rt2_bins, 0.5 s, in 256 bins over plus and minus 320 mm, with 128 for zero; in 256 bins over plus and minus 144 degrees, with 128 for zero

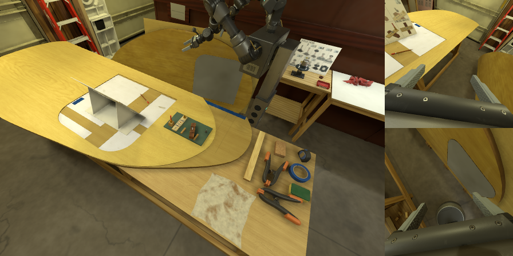R 521 -207 276, 25 -2 -97, -10 -100 0, 110. L 578 333 301, 71 49 -50, 57 -82 0, 110. Base. Camera -295 1349 892, 37 -51 -77, -78 -63 4

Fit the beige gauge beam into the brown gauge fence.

0 128 128 128 128 128 128 0 128 128 128 128 128 128 0 131 128 130
